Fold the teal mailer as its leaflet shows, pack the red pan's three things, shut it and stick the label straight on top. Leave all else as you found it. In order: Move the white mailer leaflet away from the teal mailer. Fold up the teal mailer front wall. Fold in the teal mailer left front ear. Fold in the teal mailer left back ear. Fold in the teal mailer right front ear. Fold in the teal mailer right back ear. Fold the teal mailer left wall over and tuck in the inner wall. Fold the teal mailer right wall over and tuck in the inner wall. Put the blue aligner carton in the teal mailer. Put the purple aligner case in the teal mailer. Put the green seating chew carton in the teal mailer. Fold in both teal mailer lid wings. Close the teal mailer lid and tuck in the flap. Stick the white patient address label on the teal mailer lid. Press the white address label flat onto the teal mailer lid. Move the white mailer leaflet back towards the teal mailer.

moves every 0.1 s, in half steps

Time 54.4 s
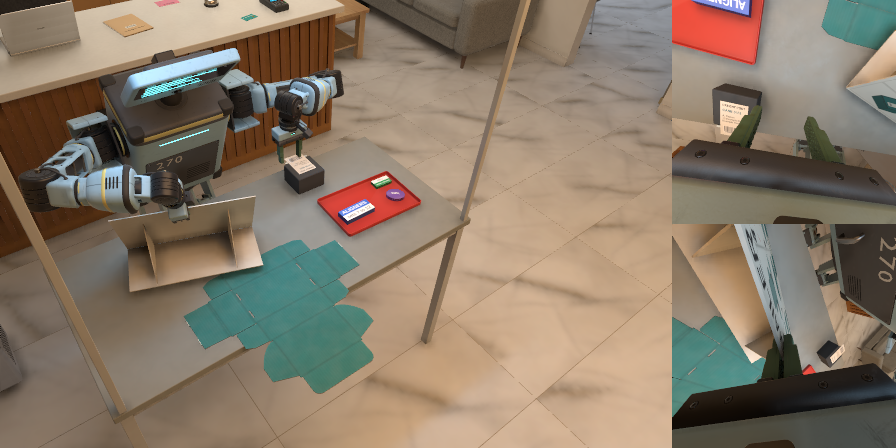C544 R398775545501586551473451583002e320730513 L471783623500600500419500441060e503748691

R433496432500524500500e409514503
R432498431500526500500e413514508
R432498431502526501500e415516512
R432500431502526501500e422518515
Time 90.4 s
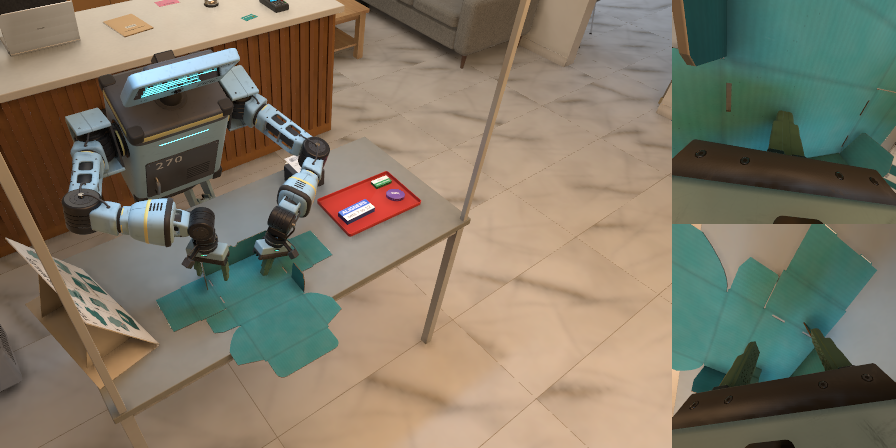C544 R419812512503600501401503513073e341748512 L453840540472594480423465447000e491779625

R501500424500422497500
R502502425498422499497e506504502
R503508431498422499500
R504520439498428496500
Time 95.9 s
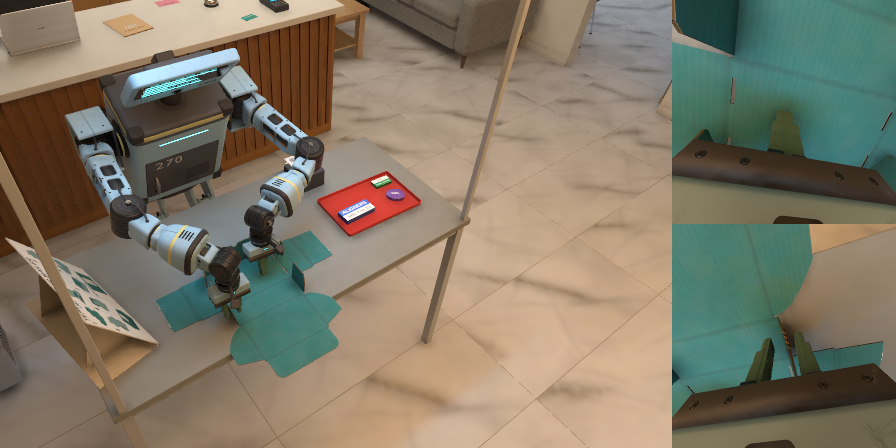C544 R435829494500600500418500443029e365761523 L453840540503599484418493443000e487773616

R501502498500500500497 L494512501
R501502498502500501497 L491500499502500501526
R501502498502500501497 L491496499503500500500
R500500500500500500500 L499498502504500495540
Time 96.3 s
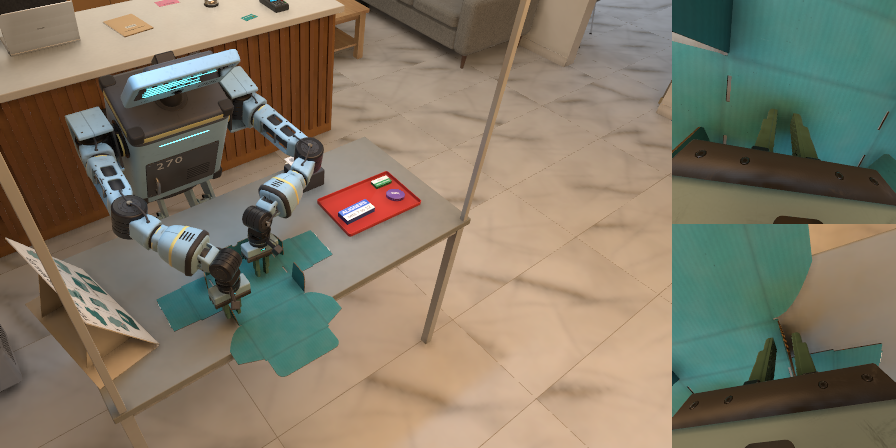C544 R435829493500600500418500443023e365761523 L452839540503599486418495443027e487773615

R500500500500500500497 L502498504504500495532
L503498502504500495540
R503502500500500500497 L503500502504500495529
L503502502504500495500
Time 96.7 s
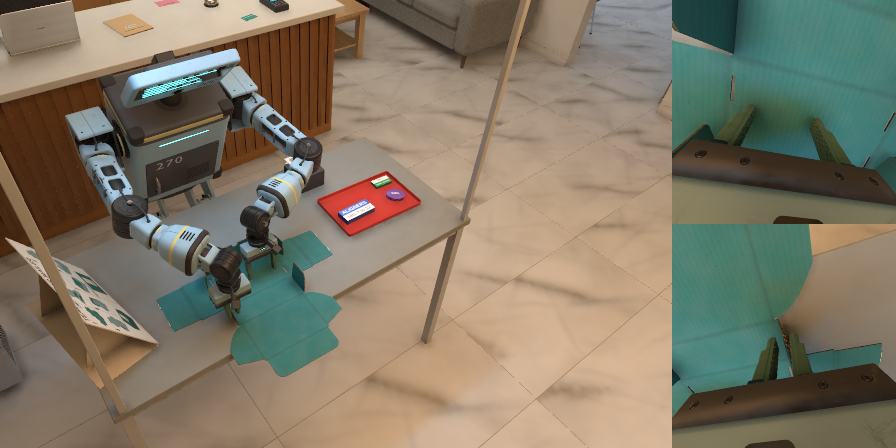C544 R436829493500600500418500443017e366761523 L452839541507599488418499443078e486772614

R500502500500500500497 L502508501
L500514500
R500502500500500500497 L500518500
R499500502 L500524500
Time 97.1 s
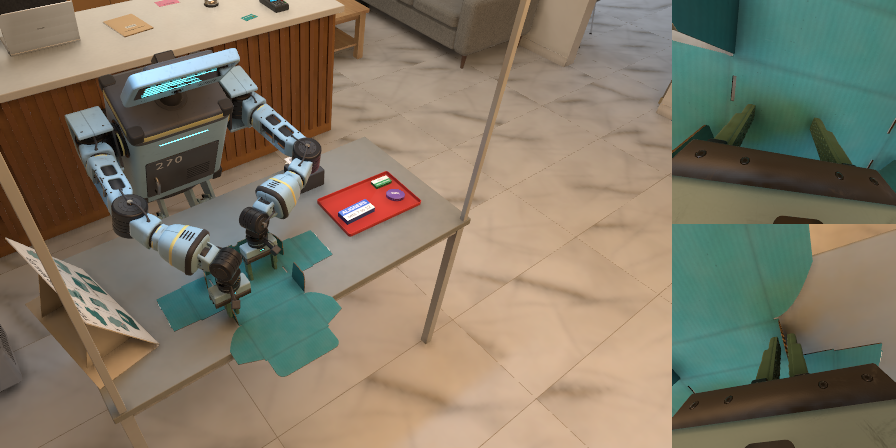C544 R436829493500600500418500443011e366761523 L452840541509599489418500443078e485772613

R492492511498500499497
R484482523
R478478531497500498497
R477480535497500498500
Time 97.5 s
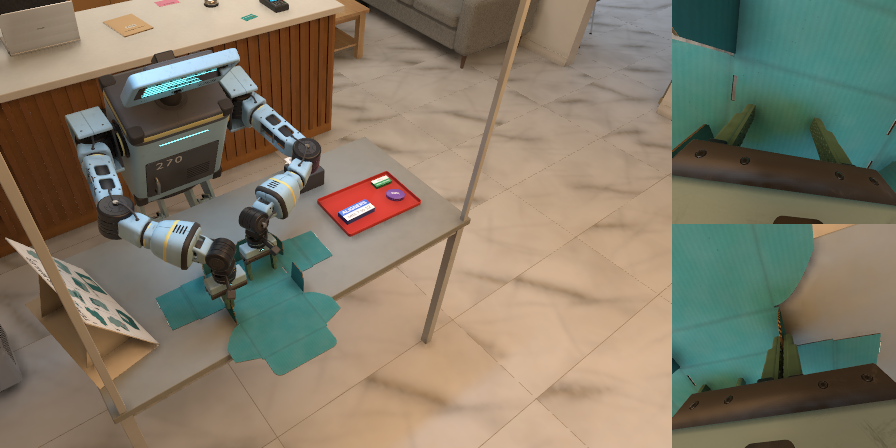C544 R432826499502600497418500443002e358758519 L452840541508599489418500443078e485772613

R473482537498500499500 L504524501
R472484542500500500500
R472492546500498500500
R476498547500496500506
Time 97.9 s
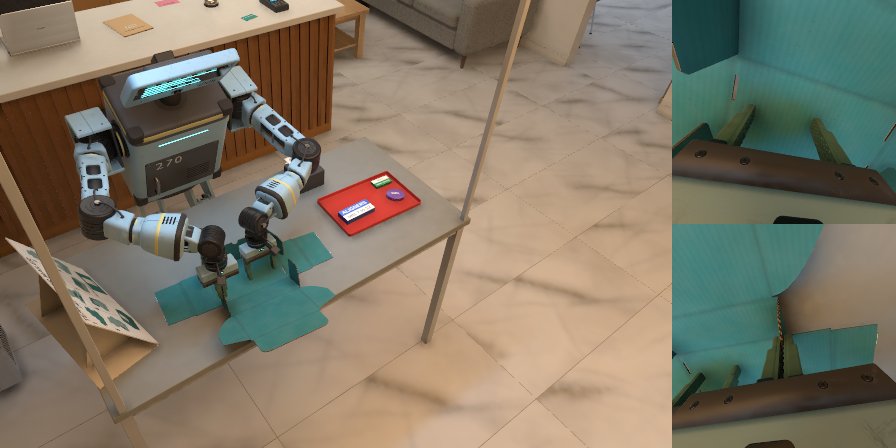C544 R426823506505600493417500445003e348755514 L452840541508599489417500444078e485772613

R476506547e476490492
R477516545503496502506
R479522539503496502500
R482526532503496502500
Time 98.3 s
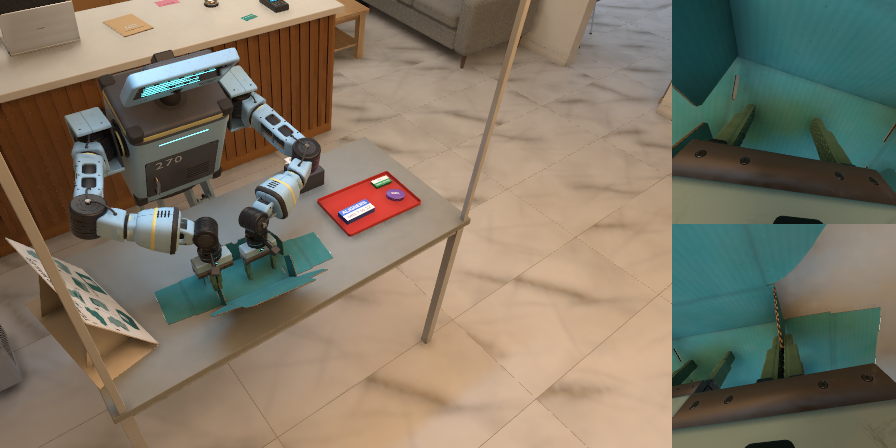C544 R421824513506599491417500444003e343753513 L452840541508599489418500443078e485772613

R490522520503496502500
hold
hold
hold
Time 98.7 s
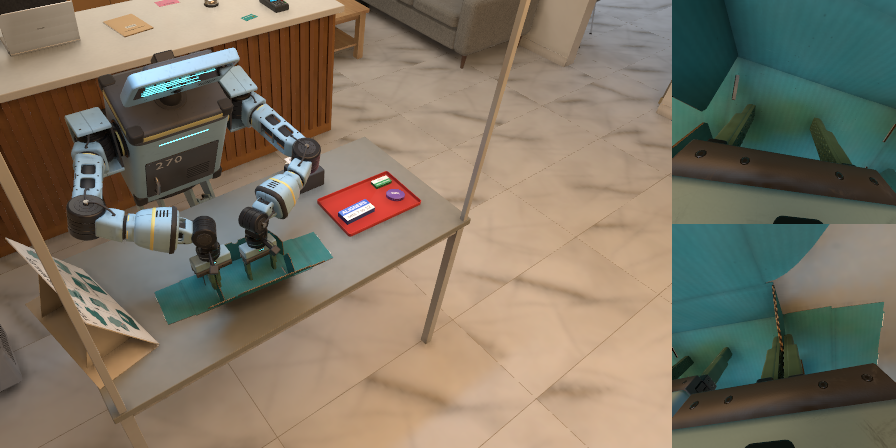C544 R420825515506599491417500444003e342753512 L452840541508599489418500443078e485772613

R494516515502498501505
R486522527500500500500
R484528533
R488532531
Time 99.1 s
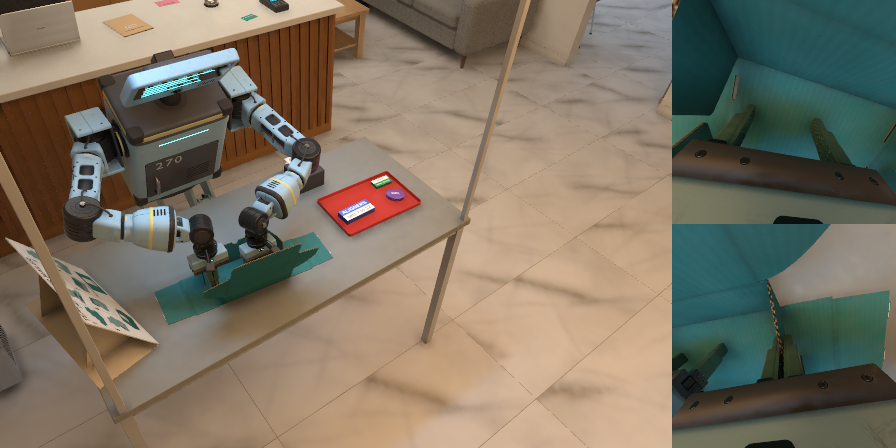C544 R417828519508599489416501445003e339754512 L452840541508599489418501443078e485772613

R492524521
hold
hold
R501510506
R501510506503498502490
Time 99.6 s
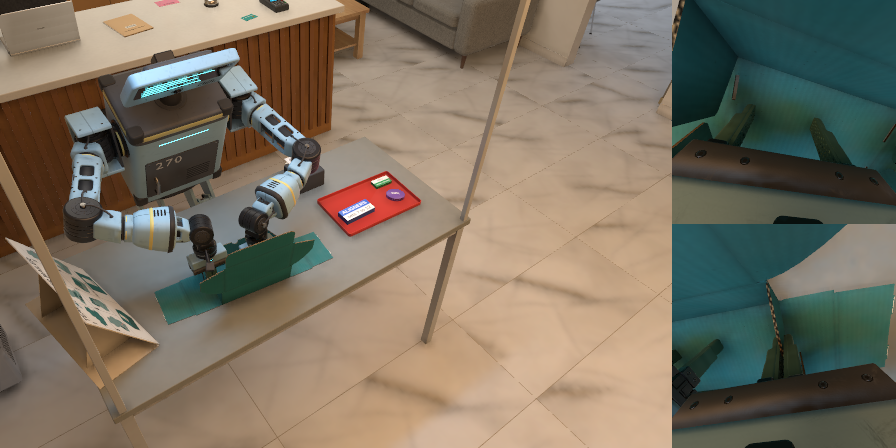C544 R417829520508599490417501445002e339755512 L452840541508599489418501443078e485772613

R501512506499498502500
R501514506494498498500
R499516504492498497500
R500516503491498496500 L506516499497500500472
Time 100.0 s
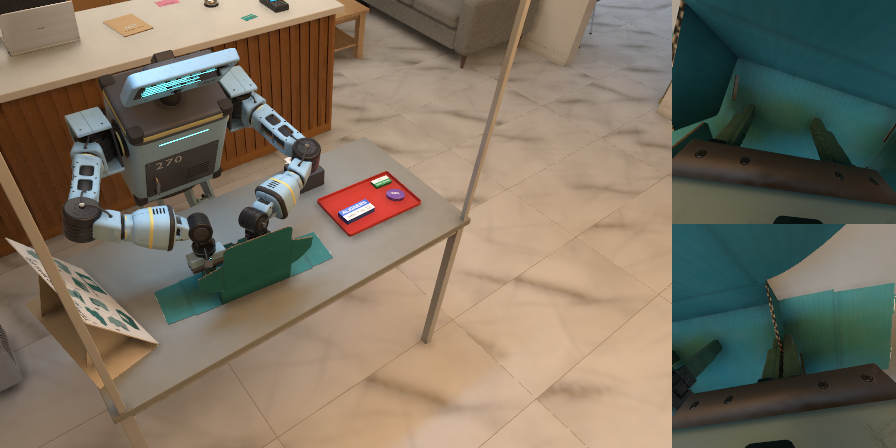C544 R416830521511598484416500445002e338755512 L452840541508599489418500443078e485772613

R500516503491498496500 L506478502496502505500e513484512
R502514501491500496500 L506432505494506508460e525462520
R503512502494504498500 L505396506491508509460e530450524
R506512505496510499500 L502394511494508508460e527454524
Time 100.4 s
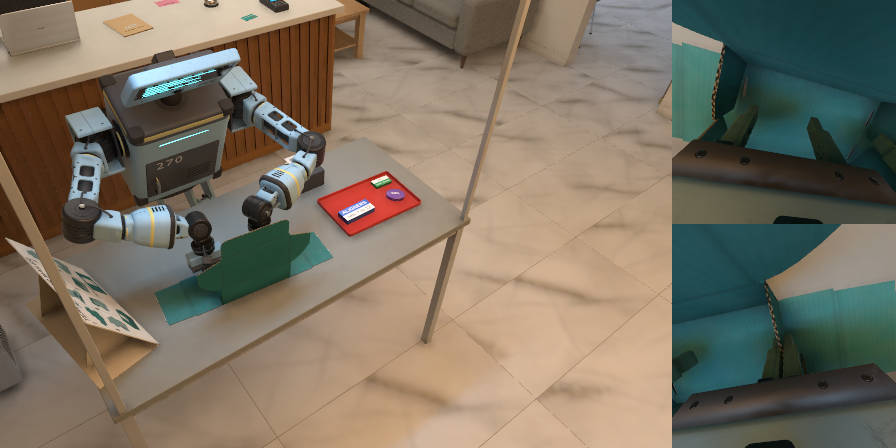C544 R416831521515596477415500447002e338755511 L453827542504599485416495446062e489765616

R508512506496518499500 L513406517496508509460e526460529
R513512507496524499500 L530422524496506512500
R514512508494528501500 L557452541497504518500
R513514507494526501500 L579476555499504522500
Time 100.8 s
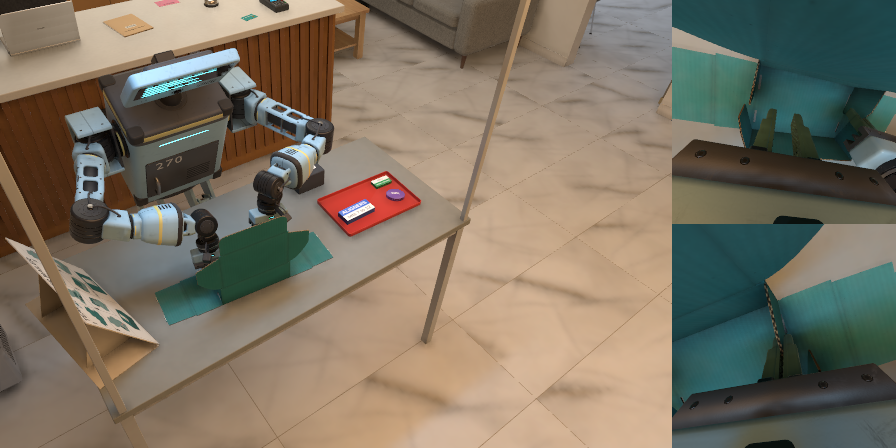C544 R418832523511595470407499462002e343756513 L459810547494598482414486450022e497759627

R509516504494514498500 L592490564501504523500
R503518502492504497500 L594494565501504523500e534506596
R499520502492500497500 L594502565501502523500e526506590
R498520503492500497500 L593508562498502523500e519510583
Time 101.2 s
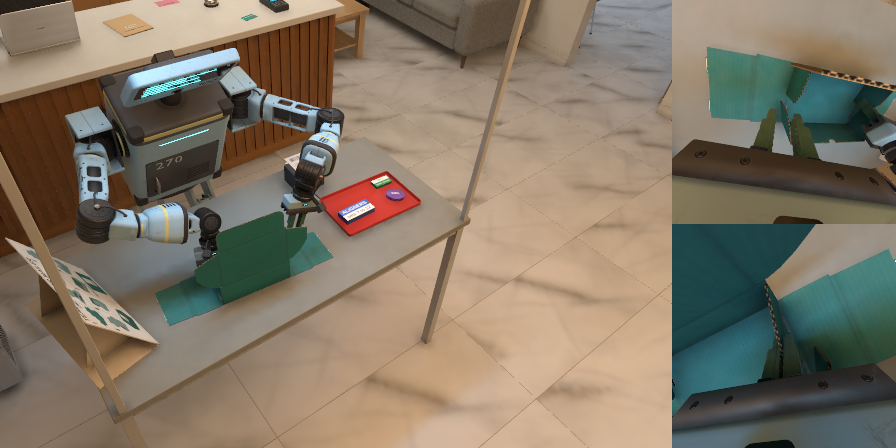C544 R420833524513592463405501469002e346758514 L479809562477596483417471452022e504761647

R496518502495500496500e500504500 L593522560494502525500e513518578
R496518502499498494500 L590534553488502526500
R496518502503498492500 L586544548486500527486
R496518502503500492500 L577554543484500525500
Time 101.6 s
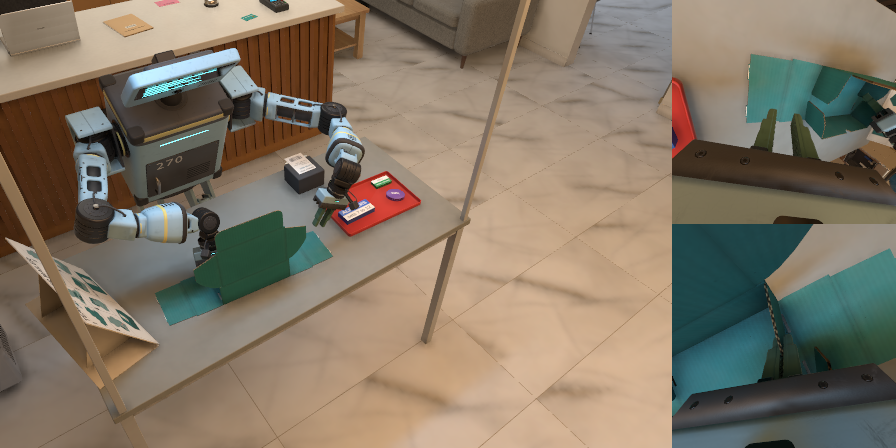C544 R419833524515592463405503469002e344757513 L499815574458588476424452456015e506766662

R497518500504500491500 L558564532487500518500
R494518501504500491500 L536574519494500508500
R494518501504498491500 L515580506
R496518502504500491500 L500578497500500500500e494526488
